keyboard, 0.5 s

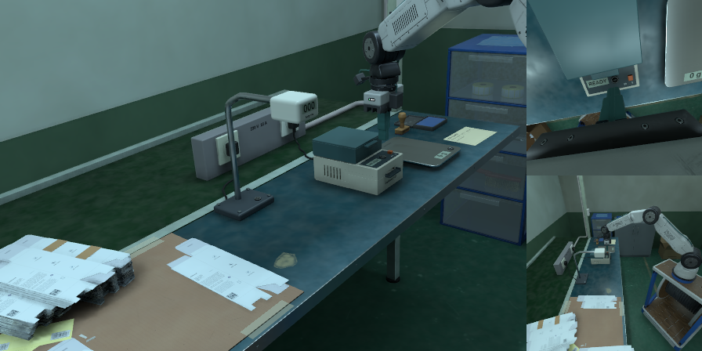R 268 457 1291, 0 100 0, 67 0 75, 0. Camera 594, -3 39 92, 100 9 0

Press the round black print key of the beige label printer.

> d1 f43 w3
